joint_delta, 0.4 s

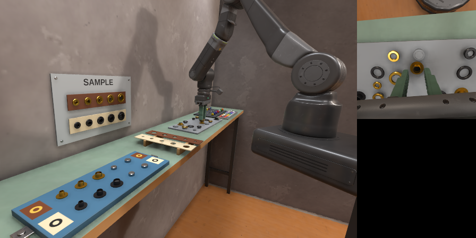R joints -11 52 89 0 39 -20, 559 31 42, 0 0 -100, -53 85 0, 30. Torso joints 494. Base. Camera -217 654 244, 83 -51 -22, -51 -86 5

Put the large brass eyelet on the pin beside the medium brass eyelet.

R499499502500499502500 B500500500
